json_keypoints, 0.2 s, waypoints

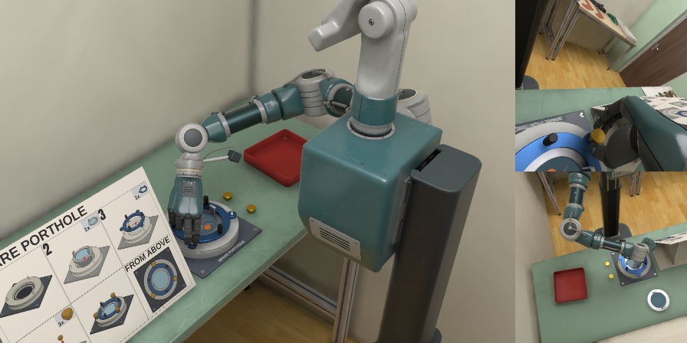R 438 44 73, 1 9 -100, -65 76 6, 19, tips 15 29 124, 23 63 125, 6 62 126, -10 43 56, -22 41 51. Base. Camera -365 871 1112, 48 -64 -60, -78 -62 3
{"arm": {"points": [436.5, 32.7, 192.1, 450.5, 29.2, 71.5, 425.6, 58.6, 73.9], "thumb": [15.3, 28.7, 124.3], "index": [23.3, 62.8, 125.4], "middle": [6.4, 61.7, 125.5], "ring": [-10.0, 43.1, 56.0], "little": [-21.7, 41.3, 50.9]}, "base": [0.0, 0.0, 0.000]}

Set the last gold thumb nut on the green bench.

{"arm": {"points": [435.4, 32.1, 193.9, 445.0, 33.4, 73.7, 429.1, 52.3, 75.2], "thumb": [16.3, 43.0, 120.2], "index": [22.3, 56.4, 123.6], "middle": [5.7, 53.5, 121.9], "ring": [-10.2, 43.4, 55.8], "little": [-21.1, 40.9, 51.5]}, "base": [0.1, 0.0, 0.000]}
